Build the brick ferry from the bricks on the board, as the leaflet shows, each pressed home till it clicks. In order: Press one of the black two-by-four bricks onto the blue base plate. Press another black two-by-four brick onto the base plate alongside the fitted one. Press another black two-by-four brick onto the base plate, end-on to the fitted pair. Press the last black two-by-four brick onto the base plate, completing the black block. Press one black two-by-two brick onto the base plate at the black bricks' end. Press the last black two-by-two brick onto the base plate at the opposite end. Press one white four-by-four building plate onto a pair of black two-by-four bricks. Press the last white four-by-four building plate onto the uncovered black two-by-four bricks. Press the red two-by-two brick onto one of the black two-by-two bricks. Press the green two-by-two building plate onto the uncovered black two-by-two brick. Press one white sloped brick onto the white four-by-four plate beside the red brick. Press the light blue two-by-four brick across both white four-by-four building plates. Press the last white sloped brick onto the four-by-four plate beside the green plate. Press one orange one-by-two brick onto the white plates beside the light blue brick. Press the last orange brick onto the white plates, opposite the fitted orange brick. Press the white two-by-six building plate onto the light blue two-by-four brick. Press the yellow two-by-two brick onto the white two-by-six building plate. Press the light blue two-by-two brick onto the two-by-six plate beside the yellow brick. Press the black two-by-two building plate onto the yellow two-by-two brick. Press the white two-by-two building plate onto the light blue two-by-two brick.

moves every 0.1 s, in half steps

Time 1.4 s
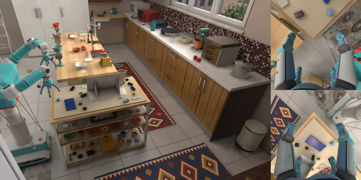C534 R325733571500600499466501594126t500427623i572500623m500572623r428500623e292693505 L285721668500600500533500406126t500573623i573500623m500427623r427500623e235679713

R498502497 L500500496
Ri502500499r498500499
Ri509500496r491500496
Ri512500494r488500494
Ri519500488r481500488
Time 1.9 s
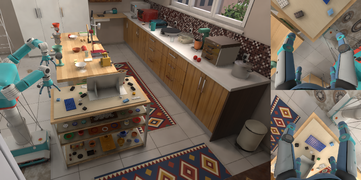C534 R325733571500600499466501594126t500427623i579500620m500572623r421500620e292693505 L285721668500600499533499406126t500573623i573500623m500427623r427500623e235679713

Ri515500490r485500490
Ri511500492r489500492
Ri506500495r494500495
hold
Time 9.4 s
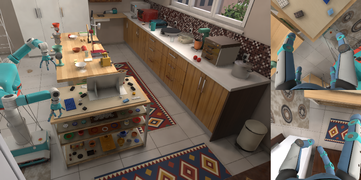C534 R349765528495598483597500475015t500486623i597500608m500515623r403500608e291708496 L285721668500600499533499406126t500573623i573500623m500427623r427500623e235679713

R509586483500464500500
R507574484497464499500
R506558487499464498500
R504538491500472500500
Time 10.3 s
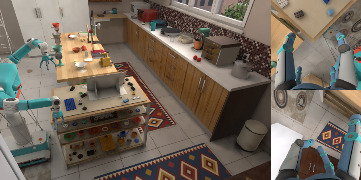C534 R351781524501598481600500508016t500486623i597500608m500515623r403500608e291715495 L285721668500600499533499406126t500573623i573500623m500427623r427500623e235679713

B500500502
B499500510
B498500521
B497500533
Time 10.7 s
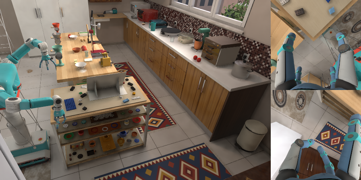C534 R353781530502598481599500511016t500486623i597500608m500515623r403500608e293715497 L282721670500600499537500407126t500573623i573500623m500427623r427500623e232679713

R500500500 B496501543
R501502502 L500502500 B495503552
B494504560
R503504501 B494506568
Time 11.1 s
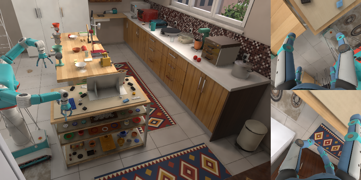C534 R361781553505598482597500526016t500486623i597500608m500515623r403500608e306715510 L269721681500600499551499414126t500573623i573500623m500427623r427500623e215679715

L501500497 B493508575
B493510581
R502504499 B493513587
B493514593
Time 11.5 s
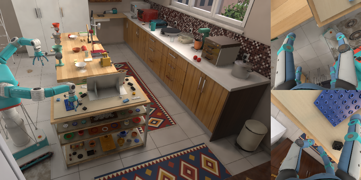C534 R369783586508598482589501545016t500486623i596500608m500515623r403500608e321715530 L253722693499600499567500426126t500573623i573500623m500427623r427500623e191679714

L487494489 B493517598
B495521590
B496522590
B500519587
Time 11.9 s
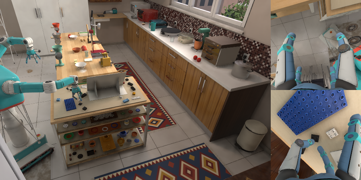C534 R365782621511598484578501563016t500486623i597500608m500515623r404500608e330714555 L229722701499600499581500442126t500573623i573500623m500427623r427500623e160678709

B500518580
B499519574
L503504501 B499520557
R501502490 B499520546
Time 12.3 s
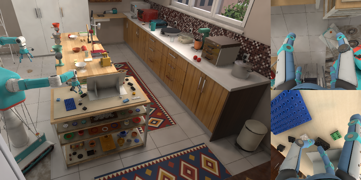C534 R358781647514598487567500574016t500486623i597500608m500515623r404500608e335713577 L211721704500600499589500455126t500573623i573500623m500427623r427500623e140677702

B500520537
R501504497 B500521522
R503506494 L504502495
L507500492
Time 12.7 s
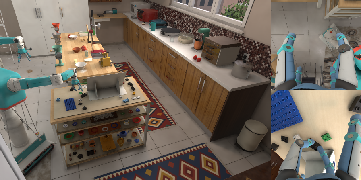C534 R356781653514598487564500577016t500486623i597500608m500515623r404500608e336713584 L207721705500600499591500459126t500573623i573500623m500427623r427500623e135677699

hold
hold
hold
hold
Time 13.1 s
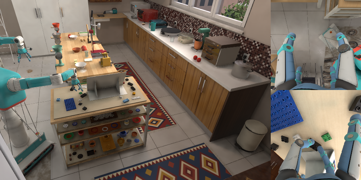C534 R356782653514598488564500577016t500486623i597500608m500515623r404500608e336713584 L207721705500600499591500459126t500573623i573500623m500427623r427500623e135677699

hold
R524502490500492500500 L499502494 B500500500
R551504489500486500500
R561520490500486500500
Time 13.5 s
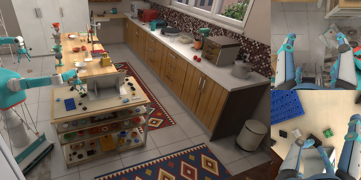C534 R363782652515598488559501581016t500486623i597500608m500515623r404500608e336713584 L207721705500600500591500459126t500573623i573500623m500427623r427500623e135677699

R557532487502488499500
R535524489502492499500
R512510493 L501500495
hold
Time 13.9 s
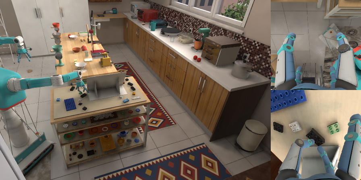C534 R369786651516598490555500584016t500486623i596500608m500515623r404500608e336716585 L207721705500600500591500458126t500573623i573500623m500427623r427500623e135677699

R501504497
hold
hold
R503510494
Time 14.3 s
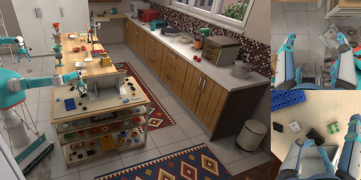C534 R369786651516598490555500583016t500486623i596500608m500515623r404500608e336716585 L207721705500600500591500459126t500573623i573500623m500427623r427500623e135677699

R507520492
R508528491
R507530492
R503524494
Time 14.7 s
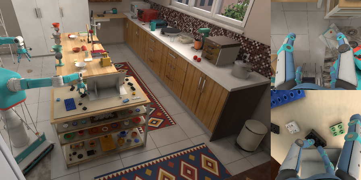C534 R370791650516598489555500584016t500486623i596500608m500515623r404500608e336718585 L207721705500600500591500459126t500573623i573500623m500427623r427500623e135677699

R501516495
hold
R500504496
Rt500504500m500496500
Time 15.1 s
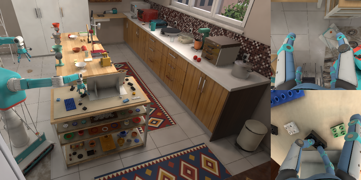C534 R371792650516598489555500583015t500486623i596500608m500515623r404500608e336718585 L207721705500600500591500459126t500573623i573500623m500427623r427500623e135677699

hold
Rt500504500m500495500
Rt500502499m500497498
Rt500503498i496500504m500494497r504500504
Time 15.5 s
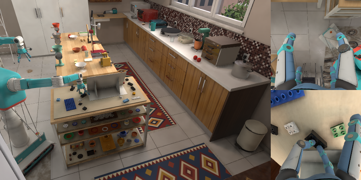C534 R371792650516598490555500583009t500489623i596500608m500512623r404500608e336718585 L207721705500600500591500459126t500573623i573500623m500427623r427500623e135677699

Rt500503498i495500504r505500504
Ri495500504m500496498r505500504
Ri496500503r504500503
Ri495500503r505500503
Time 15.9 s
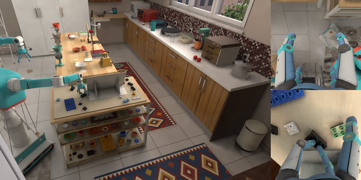C534 R370792650516598490555500583009t500489623i591500613m500512623r409500613e336718585 L207721705500600500591500459126t500573623i573500623m500427623r427500623e135677699

Ri495500503r505500503
hold
hold
R499504494
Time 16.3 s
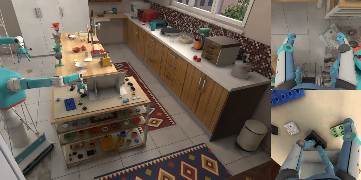C534 R370792650516598490555500583009t500489623i586500615m500512623r414500615e336718585 L207721705500600500591500459126t500573623i573500623m500427623r427500623e135677699

hold
hold
hold
R499470494500508500500
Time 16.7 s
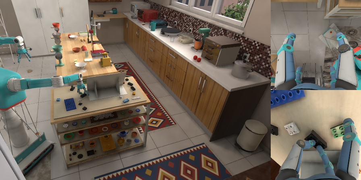C534 R370792649516598489556500583009t500489622i586500615m500511623r414500615e336718585 L207721705500600500591500459126t500573623i573500623m500427623r427500623e135677699

R497442490500516500500
R492452486500526500500
R484486481501534502500
R482502478501538502500
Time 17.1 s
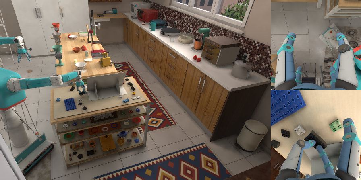C534 R368783647513598487572500569008t500490622i586500615m500511623r414500615e336715583 L207721705500600500591500459126t500573623i573500623m500427623r427500623e135677699

R481504476500538500500
R480502474500538500500
R480504474500536500500
R480504474501536502500
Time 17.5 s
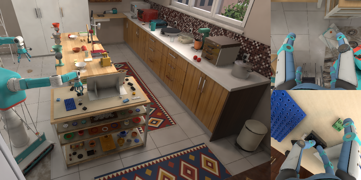C534 R363784642509598483588500547008t500490622i586500615m500511623r414500615e336713579 L207721705500600500591500459126t500573623i573500623m500427623r427500623e135677699

R479502475501538502500
R480502474500538500500
R480504474500536500500
R480504474500536500500
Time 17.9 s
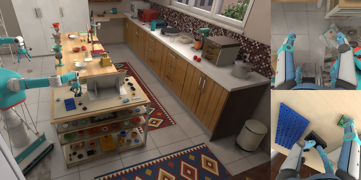C534 R359783638504598481598500520008t500490622i586500615m500511623r414500615e336712575 L207721705500600499591500459126t500573623i573500623m500427623r427500623e135677699

R480502474501538502500
R480502474501538502500
R480502474500538500500e500500521
R480504474500538500500
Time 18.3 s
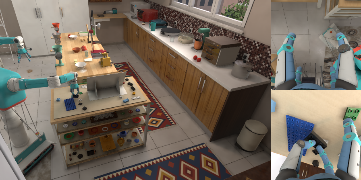C534 R354783633499598481600500491008t500490622i586500615m500511623r414500615e336710571 L207721705500600500591500459126t500573623i573500623m500427623r427500623e135677699

R481502476500536500500
R480504474501536502500
R480502474501538502500
R480502474500538500500
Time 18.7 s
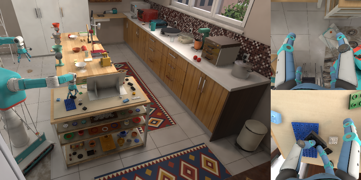C534 R349783628493598482593500464008t500490622i586500615m500511623r414500615e335709566 L207721705500600500591500459126t500573623i573500623m500427623r427500623e135677699

R480504474500536500500
R480504474500536500500
R480502474501538502500
R482502473501538502500
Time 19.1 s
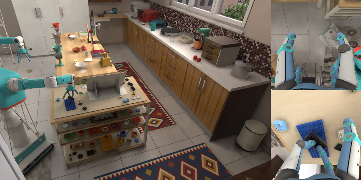C534 R344783624489598485580500439008t500490622i586500615m500511623r414500615e333707561 L207721705500600499591500459126t500573623i573500623m500427623r427500623e135677699

R480504474500536500500
R480504474498536501500
R480502474500538500500
R483504475500538500500
